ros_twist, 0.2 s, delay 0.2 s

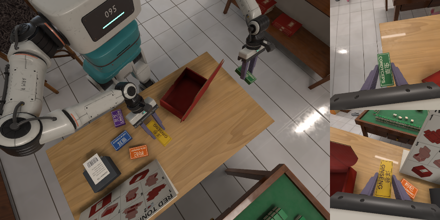R 481 -159 894, 58 -4 -82, -7 -100 0, 49. L 629 389 879, 37 -9 -93, -23 -97 0, 44. Base. Camera 604 -238 1600, -22 24 -94, 75 66 -1

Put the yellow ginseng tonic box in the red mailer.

right_twist: {linear: {x: -0.030, y: 0.233, z: 0.002}, angular: {x: 0.01, y: -0.03, z: 0.25}}
right_gripper: {position: 0.046}
left_twist: {linear: {x: -0.160, y: 0.028, z: 0.014}, angular: {x: -0.01, y: -0.02, z: 0.16}}
left_gripper: {position: 0.041}
cmd_vel: {linear: {x: 0.000, y: 0.000}, angular: {z: 0.00}}
